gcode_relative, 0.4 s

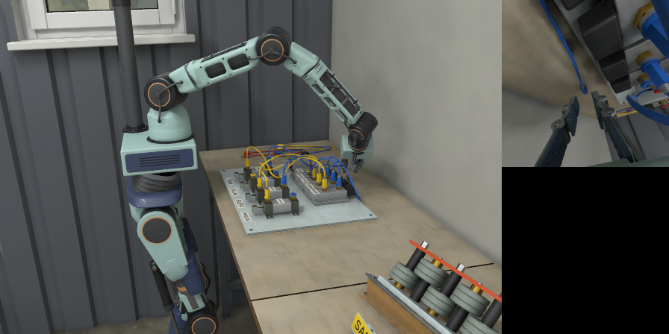R 637 -12 907, 19 68 -71, -96 27 0, 28. Base. Camera -4 -1430 1454, 19 92 -33, 98 -21 -3

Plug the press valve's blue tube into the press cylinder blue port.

G91 G1 X6.2 Y21.8 Z-27.6
